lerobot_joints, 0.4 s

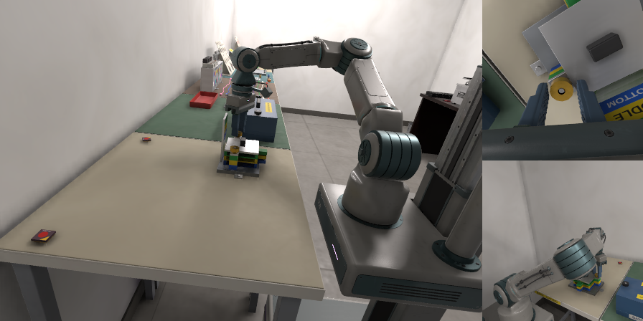R joints -91 -60 -87 112 -60 82 -133, 441 -227 85, 0 0 -100, 42 91 0, 34. Torso joints 456. Camera 402 645 393, 2 -90 -43, -99 -7 10
{"j1.pos": -91.1, "j2.pos": -59.6, "j3.pos": -86.8, "j4.pos": 111.9, "j5.pos": -60.3, "j6.pos": 81.5, "j7.pos": -133.4, "grip.pos": 30, "t1.pos": 456.4}

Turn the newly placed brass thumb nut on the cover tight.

{"j1.pos": -91.2, "j2.pos": -61.4, "j3.pos": -85.5, "j4.pos": 111.9, "j5.pos": -61.6, "j6.pos": 83.2, "j7.pos": -144.5, "grip.pos": 18, "t1.pos": 456.5}
